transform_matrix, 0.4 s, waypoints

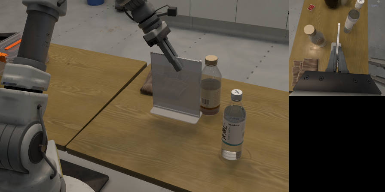R 493 300 219, 40 -40 -82, -71 -71 0, 4. Camera 110 -642 801, 23 80 -56, 95 -31 -6
matrix: 0.583 -0.706 0.402 0.493 -0.583 -0.708 -0.399 0.300 0.566 -0.001 -0.824 0.219; gripper: 0.004

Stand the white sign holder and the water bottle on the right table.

matrix: 0.742 -0.438 0.507 0.356 -0.360 -0.899 -0.249 0.382 0.565 0.002 -0.825 0.224; gripper: 0.000
